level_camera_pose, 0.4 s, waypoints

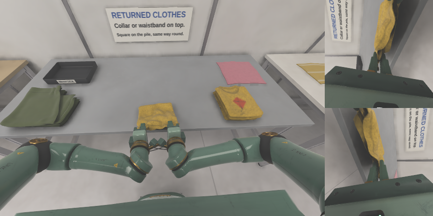R 37 505 295, -9 41 91, -4 -91 40, 6. L -90 505 281, -6 42 91, 5 91 -42, 9. Base. Head -4 52. Camera 585, 0 79 62, 100 0 0
R509626324491541591496409540006 L477626320494542591505591458009 B500500500 E500500

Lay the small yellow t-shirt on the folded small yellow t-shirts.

R509597328494579561492438578006 L477597325495579561508561421004
